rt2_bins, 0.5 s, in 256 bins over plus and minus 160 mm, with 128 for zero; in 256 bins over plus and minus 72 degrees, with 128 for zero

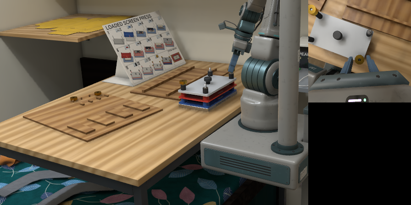R 327 -292 953, 30 14 -94, 43 -90 0, 42. Base. Camera -539 1342 1461, 58 -75 -33, -80 -59 -7

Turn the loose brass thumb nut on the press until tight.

0 127 130 134 121 142 197 158 128 128 128
